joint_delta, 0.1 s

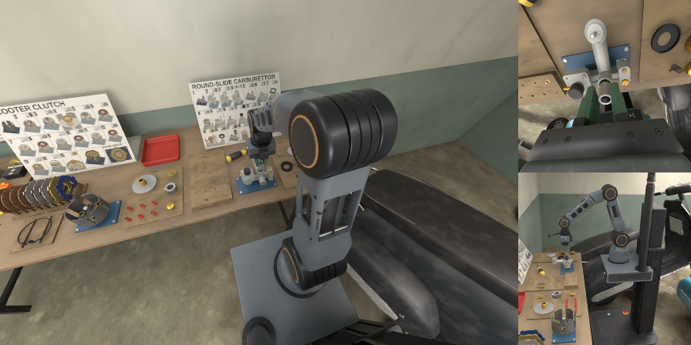R joints -2 10 119 0 51 3, 434 11 128, 0 0 -100, -2 -100 -1, 21. Torso joints 459. Base. Head -17 54. Camera 10 145 650, 57 -17 -80, -29 -96 0

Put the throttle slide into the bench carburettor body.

R498508498496500504487 B500500500
